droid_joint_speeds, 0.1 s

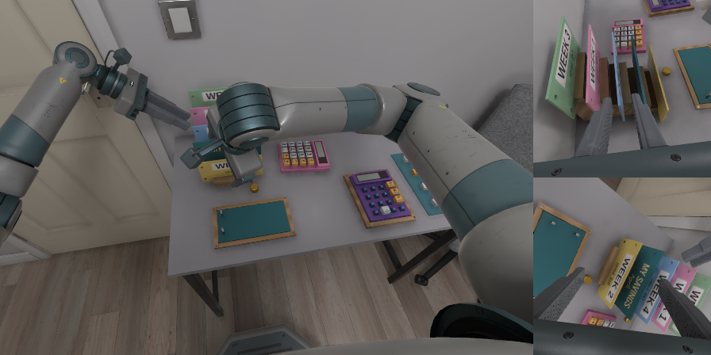R joints 72 19 -75 131 -130 104 -11, 531 13 214, 50 18 -85, 80 29 53, 112. L joints 59 29 -43 75 -87 84 -56, 717 113 185, 1 -71 -70, -100 -1 0, 30. Torso joints 720. Base. Head -10 53. Camera 130 -12 657, 60 -11 -80, -17 -98 0

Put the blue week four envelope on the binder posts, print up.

[0.00, 0.00, 0.00, 0.00, 0.00, 0.00, 0.00, 0.12, -0.03, -0.16, -0.10, -0.13, -0.11, -0.10, -0.07, 0.77, 0.000, 0.000, 0.000, 0.00, 0.00, 0.00]
